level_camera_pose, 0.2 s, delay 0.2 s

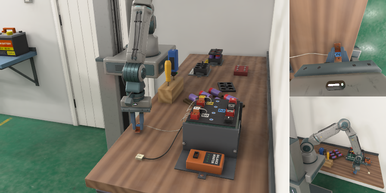R -60 553 979, -1 100 -1, -99 -1 15, 19. Base. Camera 583, -2 40 92, 100 6 0
R485638495499600499401499515019 B500500500

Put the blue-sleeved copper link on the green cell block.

R489622494499600499402499518000
